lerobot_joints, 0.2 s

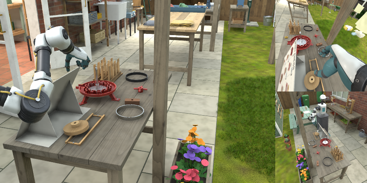R joints 27 52 112 41 -91 61, 516 -438 1094, 24 29 -93, 77 -64 0, 60, tips 15 9 124, 23 84 126, 6 84 125, -10 40 66, -21 40 60. Torso joints 360. Base. Camera -639 -992 1509, 89 20 -40, 21 -98 -1
{"j1.pos": 26.9, "j2.pos": 52.2, "j3.pos": 112.2, "j4.pos": 40.7, "j5.pos": -90.8, "j6.pos": 61.3, "grip.pos": 63, "thumb_x.pos": 14.9, "thumb_y.pos": 9.1, "thumb_z.pos": 124.3, "index_x.pos": 23.4, "index_y.pos": 84.1, "index_z.pos": 125.6, "middle_x.pos": 6.1, "middle_y.pos": 84.5, "middle_z.pos": 125.1, "ring_x.pos": -9.6, "ring_y.pos": 39.9, "ring_z.pos": 66.0, "little_x.pos": -21.0, "little_y.pos": 39.5, "little_z.pos": 59.6, "t1.pos": 359.5, "forward.pos": 0.0, "left.pos": 0.0, "turn_left.pos": 0.0}

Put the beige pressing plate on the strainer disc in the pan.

{"j1.pos": 27.2, "j2.pos": 51.7, "j3.pos": 112.3, "j4.pos": 40.3, "j5.pos": -91.2, "j6.pos": 61.1, "grip.pos": 63, "thumb_x.pos": 14.9, "thumb_y.pos": 9.2, "thumb_z.pos": 124.3, "index_x.pos": 23.4, "index_y.pos": 84.1, "index_z.pos": 124.8, "middle_x.pos": 6.0, "middle_y.pos": 84.6, "middle_z.pos": 125.1, "ring_x.pos": -9.7, "ring_y.pos": 39.8, "ring_z.pos": 66.0, "little_x.pos": -20.9, "little_y.pos": 39.5, "little_z.pos": 58.9, "t1.pos": 359.5, "forward.pos": -15.9, "left.pos": -25.4, "turn_left.pos": 2.7}
